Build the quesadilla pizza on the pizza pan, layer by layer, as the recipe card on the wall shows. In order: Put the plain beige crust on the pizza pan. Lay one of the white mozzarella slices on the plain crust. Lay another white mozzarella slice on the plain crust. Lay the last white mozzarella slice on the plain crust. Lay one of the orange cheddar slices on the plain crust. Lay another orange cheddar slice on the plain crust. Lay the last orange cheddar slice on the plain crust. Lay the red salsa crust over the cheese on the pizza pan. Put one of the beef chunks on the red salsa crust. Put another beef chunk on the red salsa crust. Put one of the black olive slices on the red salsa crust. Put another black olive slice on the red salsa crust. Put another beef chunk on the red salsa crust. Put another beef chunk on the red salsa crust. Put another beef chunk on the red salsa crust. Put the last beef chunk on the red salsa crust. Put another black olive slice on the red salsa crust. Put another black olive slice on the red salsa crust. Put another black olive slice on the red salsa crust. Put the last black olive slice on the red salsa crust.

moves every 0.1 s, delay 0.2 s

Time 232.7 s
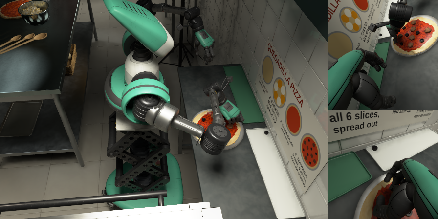C547 R590782496530593523562499421017t517524606i517570608m507543574r490540566l478539559e548727422 L548734558500600500434500576062t515492624i524415625m506414625r491460566l479461559e474706633

R545502478502516495500
R545502479503517495500e504501510
R542504480503516495500e504500512
R538505482502513496500
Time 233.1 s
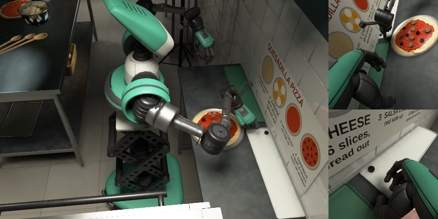C547 R610783486541589518541499409017t517524606i517570608m507543574r490540566l478539559e549728423 L548734558500600500434500576062t515492624i524415625m506414625r491460566l479461559e474706633

R529507487501509497500
R517512492
R508510496500501499500
R502505499
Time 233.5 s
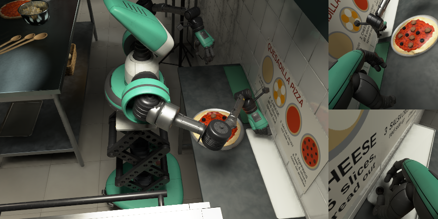C547 R625786479548587512525500403017t517524606i517570608m507543574r490540566l478539559e550728428 L549734558500600500434500576062t515492624i524415625m506414625r491460566l479461559e474706633

hold
hold
R500500500t500501500
Rt500506500i501494500
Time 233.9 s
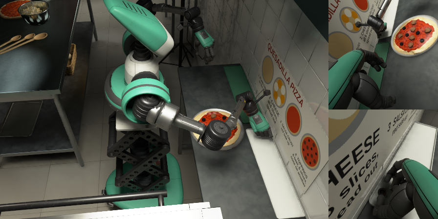C547 R626788478548587512525500403017t517524606i517570608m507543574r490540566l478539559e550730429 L548734558500600500434500576062t515492624i524415625m506414625r491460566l479461559e474706633

Rt500509500i501492500
Rt500505498i501495498m500500499r500500499l500500499
Rt500498500i500499500m499500500r500500501l501500500
Rt500499500i500496500
Rt500500501i500496501r500500501l500500501
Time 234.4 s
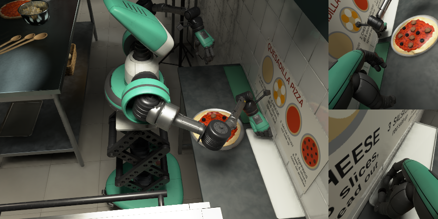C547 R626788478548587512525500403006t517532606i518563607m507543574r490540566l478539559e550730429 L549734558500600500434500576062t515492624i524415625m506414625r491460566l479461559e474706633

Rt500503500
Rt500504500
Rt501506497i501494497m500501499r500500499l500500499
Rt501512494i502488493m501500497r500500497l501500497
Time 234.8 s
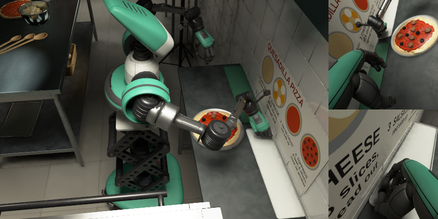C547 R626788478548587512525500403006t517531606i518560608m506543574r490540566l479539560e550730429 L549734558500600500434500576062t515492624i524415625m506414625r491460566l479461559e474706633

Rt500499500i500499500m500500501r499500500l501500500
Rt500503500i500498500m500501500r500500499l500500499
R500501500t500496504i499507504m500500502r500500502l500500502
R501503500t500498502m500500501r500500501
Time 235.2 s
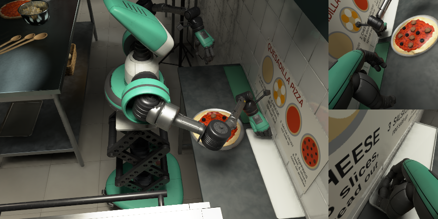C547 R626788478548587512525500403000t518539603i520553604m506543572r490540565l479539558e550730429 L549734558500600500434500576062t515492624i524415625m506414625r491460566l479461559e474706633

R501505500i499504502
R501505499
R501505499
R500505500
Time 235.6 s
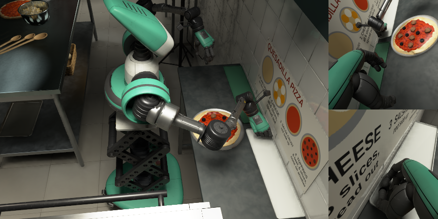C547 R626789478548587512525500403000t518536606i519559608m506543574r490540566l479539560e550730429 L549734558500600500434500576062t515492624i524415625m506414625r491460566l479461559e474706633

R499505500
R500505500
R500499500
hold
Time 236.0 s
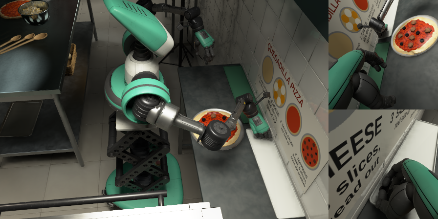C547 R627791478548587512525500403001t518535606i518559608m506543574r490540566l479539560e550731430 L549734558500600500434500576062t515492624i524415625m506414625r491460566l479461559e474706633

hold
hold
hold
hold
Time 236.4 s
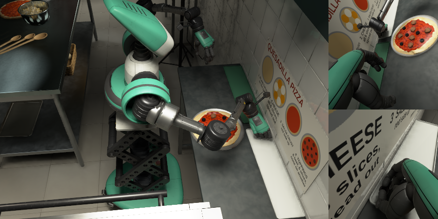C547 R627791478548587512525500403001t518535606i518559608m506543574r490540566l479539560e550731430 L549734558500600500434500576062t515492624i524415625m506414625r491460566l479461559e474706633

R499500493
R498500485
R498500480
R497500480
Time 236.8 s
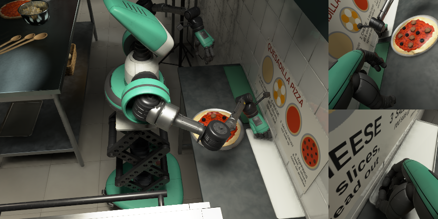C547 R626791478548587512525500403001t518535606i518559608m506543574r490540566l479539560e549731429 L548734558500600500434500576062t515492624i524415625m506414625r491460566l479461559e474706633

R497500481
R498500484
R499501491t499499500
hold
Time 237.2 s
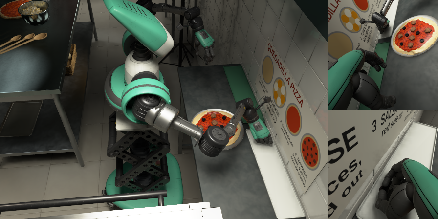C547 R625791469548587512525500403001t518535606i518559608m506543574r490540566l479539560e547731422 L548734558500600500434500576062t515492624i524415625m506414625r491460566l479461559e474706633

R500500500
hold
hold
Rt499500501
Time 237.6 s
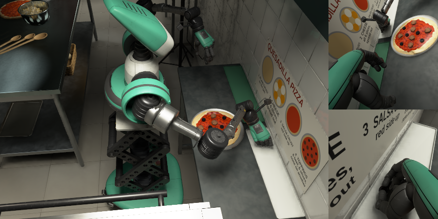C547 R625791467548587512525500403002t517534606i518559608m506543574r490540566l479539560e546731420 L548734558500600500434500576062t515492624i524415625m506414625r491460566l479461559e474706633

Rt499501501
Rt500498501i500503500
R500499499t499491500i499509500
R500497499t499487501i499510500
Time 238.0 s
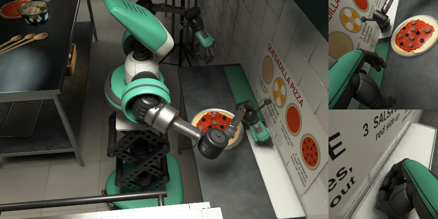C547 R625791467548587512525500403002t517534607i518559608m506543574r490540566l479539560e546731420 L548734558500600500434500576062t515492624i524415625m506414625r491460566l479461559e474706633

R500496500t499487501
R500496500t500496499
R500496500t501501499
hold
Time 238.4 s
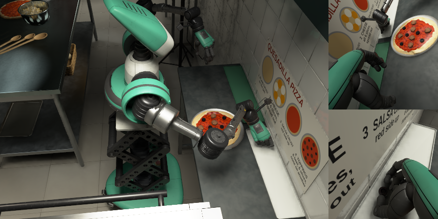C547 R625790467548587512525500403018t516522608i517569608m506543574r490540566l479539560e546730420 L549734558500600500434500576062t515492624i524415625m506414625r491460566l479461559e474706633

R500498500t500502500
hold
hold
hold
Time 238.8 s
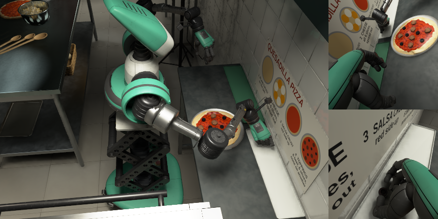C547 R625789467548587512525500403018t517523607i517569608m506543574r490540566l479539560e546730419 L549734558500600500434500576062t515492624i524415625m506414625r491460566l479461559e474706633

R500497500498494505500e501492497
R501495500497489510500
R500497500496488511500
R498501500497490509500
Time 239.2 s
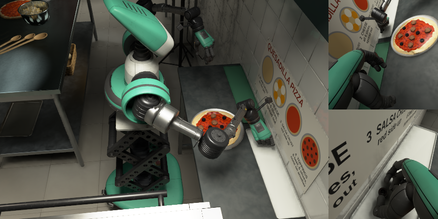C547 R625788467543589513530499405017t517524607i517569608m506543574r490540566l479539560e546729419 L549734558500600500434500576062t515492624i524415625m506414625r491460566l479461559e474706633

R499501500498494506500
hold
R500500500500499500500
hold
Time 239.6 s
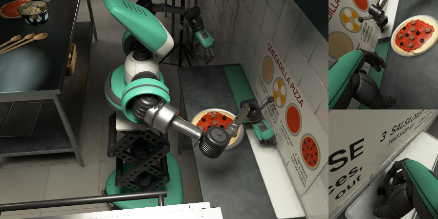C547 R624789467531594514541500409017t517524607i517569608m506543574r490540566l479539560e547727418 L549734558500600500434500576062t515492624i524415625m506414625r491460566l479461559e474706633

hold
hold
R500502500
R501504500
R501505500
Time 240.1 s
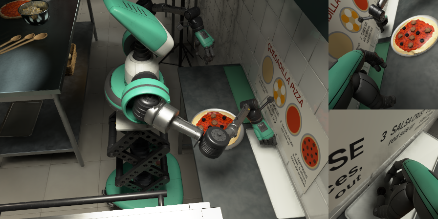C547 R624789467531594514542500409017t517524607i517569608m506543574r490540566l479539560e546727418 L549734558500600500434500576062t515492624i524415625m506414625r491460566l479461559e474706633

R500505500
R500505500
R500505500
R500505500
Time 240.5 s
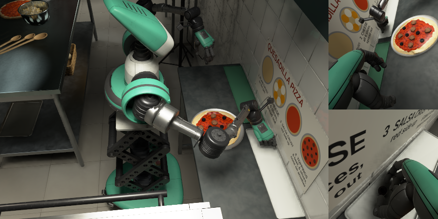C547 R624791467531594514542500409017t517524607i517569608m506543574r490540566l479539560e546728418 L549734558500600500434500576062t515492624i524415625m506414625r491460566l479461559e474706633

R500505500
R500505500
R500499500
hold
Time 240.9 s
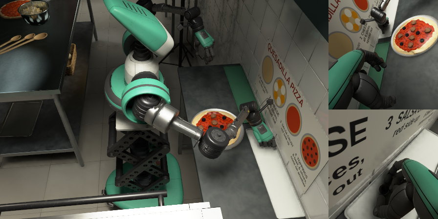C547 R625793467531594514542500409017t517524607i517569608m506543574r490540566l479539560e546728419 L548734558500600500434500576062t515492624i524415625m506414625r491460566l479461559e474706633

hold
hold
R499500500
hold
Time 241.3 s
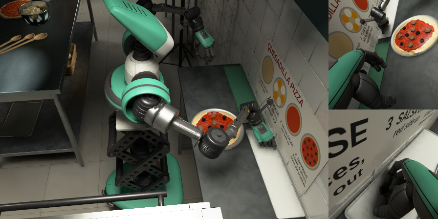C547 R625793467531594514542500409017t517524607i517569608m506543574r490540566l479539560e546728419 L549734558500600500434500576062t515492624i524415625m506414625r491460566l479461559e474706633

Rt500503500i500496500
Rt500504500i500495500
Rt501504500i501495500
Rt501503500i501496500
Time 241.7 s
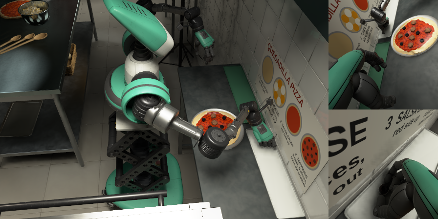C547 R624793467531594514542500409016t517525607i517569608m506543574r490540566l479539560e546729419 L548734558500600500434500576062t515492624i524415625m506414625r491460566l479461559e474706633

hold
Rt500502500
Rt500499499
Rt500500499i500498499m500500498r500500498l500500498
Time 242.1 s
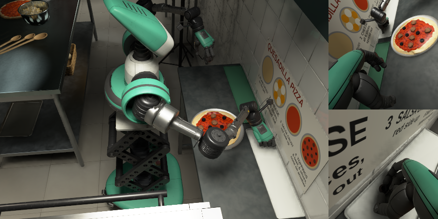C547 R624793467531594514542500409009t518529607i518563608m506543574r490540566l479539560e546729419 L548734558500600500434500576062t515492624i524415625m506414625r491460566l479461559e474706633

Ri500497499m500500497r500500497
Rl500500497
Rt500501500m500500498r500501498
Rr500501498l501501499
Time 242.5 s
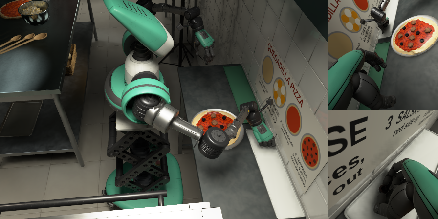C547 R625793467531594514542500409009t518529606i518562607m506543572r490540565l478539558e546729419 L549734558500600500434500576062t515492624i524415625m506414625r491460566l479461559e474706633

Rt500501500i500498500
R499496500
R496484500t500501500
R489474500500499501500
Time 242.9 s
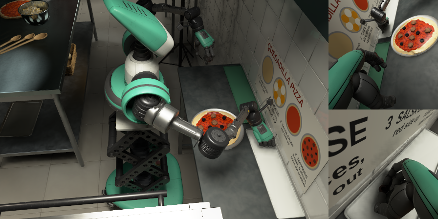C547 R624793467531594514542500409007t518529606i518561607m506543570r490541562l479540556e546729419 L549734558500600500434500576062t515492624i524415625m506414625r491460566l479461559e474706633

R472476502499496502500
R456483502497494503500r500500501e490491478
R446493503497492504500m500500501l500499501e488494478
R443498503497492505500e487497480
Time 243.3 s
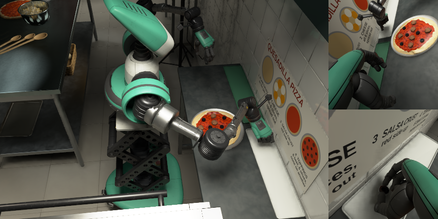C547 R619785467530594515544500410007t518530607i518560608m506543570r490541562l479540556e545726414 L549734558500600500434500576062t515492624i524415625m506414625r491460566l479461559e474706633

R442501503497491505500m500500502r500499501e487499482
R443501503496491505500l500500501e489500485
R443502503496491505500r500500501e490501488
R443501504497491505500i500499500e491501490
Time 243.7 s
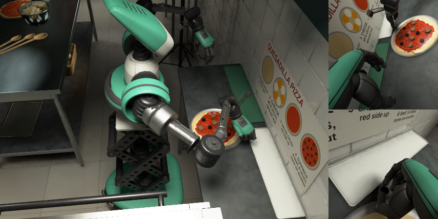C547 R595782469523596514554499416007t518530607i518560608m506543571r490541563l479539557e539724405 L548734558500600500434500576062t515492624i524415625m506414625r491460566l479461559e474706633

R442501504497491505500r500500501e493502493
R444503503497492505500m500500501e495505496
R449507503497493505500e497508499
R458513503497494504500e499510502
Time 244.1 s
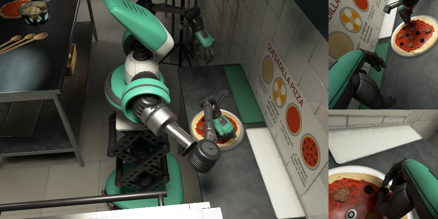C547 R571783470516598512565499424007t518530607i518561608m506543572r490541564l479539558e535724401 L549734558500600500434500576062t515492624i524415625m506414625r491460566l479461559e474706633

R475518502
R489519501
R497512500500500501500l500500501
hold
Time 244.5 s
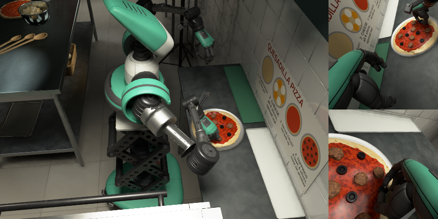C547 R554787471511599510571499429007t518530607i518561608m506543573r490540565l479539558e535728401 L548734558500600500434500576062t515492624i524415625m506414625r491460566l479461559e474706633

hold
hold
hold
R500499500
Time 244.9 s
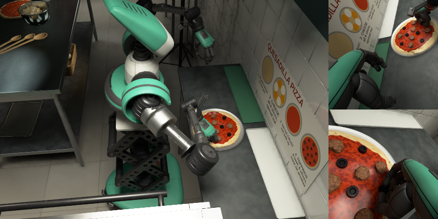C547 R553790471510599510571500429007t518530607i518561608m506543573r490540565l478539559e534730401 L549734558500600500434500576062t515492624i524415625m506414625r491460566l479461559e474706633

R500498500t499496500i499504500m500501501r500500501
Rt499491500i499511500
R500498500t498489500i498514499
R500495500t499491500i499511499m500500501
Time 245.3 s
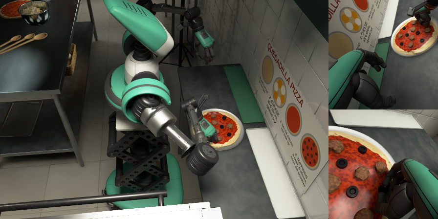C547 R553790471510599510571500429008t517529607i518562608m506543573r490540565l478539559e534730401 L549734558500600500434500576062t515492624i524415625m506414625r491460566l479461559e474706633

R500491500
R502487499
R507484497
R517479489
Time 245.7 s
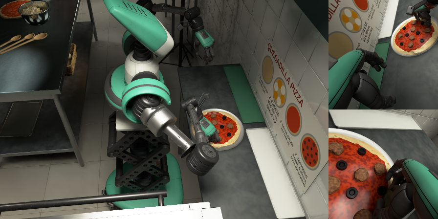C547 R553788471510599510571500429027t516518607i516576607m506544574r490540566l478539559e534729401 L549734558500600500434500576062t515492624i524415625m506414625r491460566l479461559e474706633

R527476481499501501500
R532477473498502502500e486477482
R532479469498502502500
R527481465498502502500
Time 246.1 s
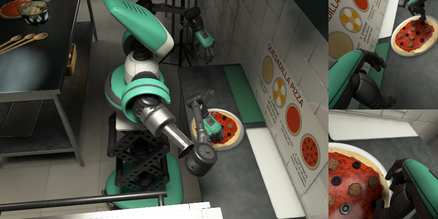C547 R560780467509599509570500429028t516517607i516576607m506544574r490540566l478539559e532723397 L548734558500600500434500576062t515492624i524415625m506414625r491460566l479461559e474706633

R522482462498502502500
R518482459498502502500
R516482457498502502500
R515482457498502502500
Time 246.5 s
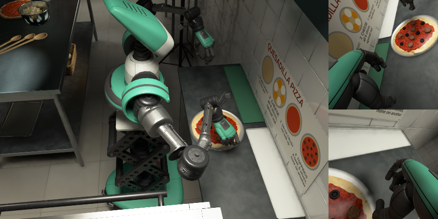C547 R571772452506600505568500427028t516517607i516576607m506544574r490540566l478539559e523716388 L549734558500600500434500576062t515492624i524415625m506414625r491460566l479461559e474706633

R515482458498502502500
R514483460498502501500
R513485464498502501500
R510489472
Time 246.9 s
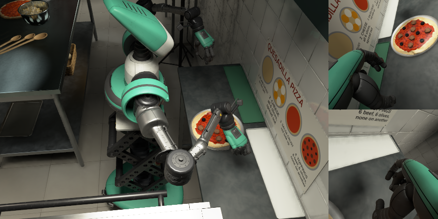C547 R578764434502600502566501425028t516517607i516576607m506544574r490540566l478539559e511712382 L548734558500600500434500576062t515492624i524415625m506414625r491460566l479461559e474706633

R507492481499501501500
R503495490
R501498497
hold
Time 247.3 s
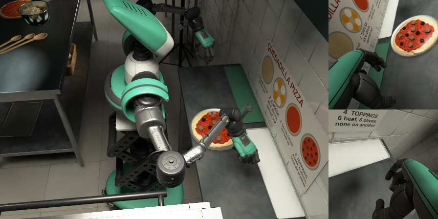C547 R582759421500600501564500423028t516517607i516576607m506544574r490540566l478539559e505710379 L548734558500600500434500576062t515492624i524415625m506414625r491460566l479461559e474706633

hold
hold
hold
hold
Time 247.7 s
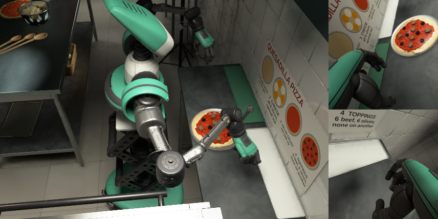C547 R582759420500600500564500423028t516517607i516576607m506544574r490540566l478539559e505710379 L549734558500600500434500576062t515492624i524415625m506414625r491460566l479461559e474706633

hold
hold
hold
hold
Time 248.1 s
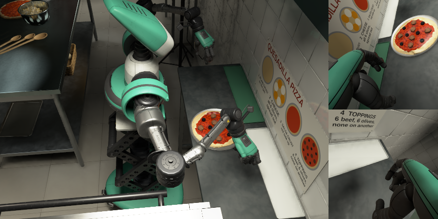C547 R582759420500600500564500423028t516517607i516576607m506544574r490540566l478539559e505710379 L549734558500600500434500576062t515492624i524415625m506414625r491460566l479461559e474706633

done
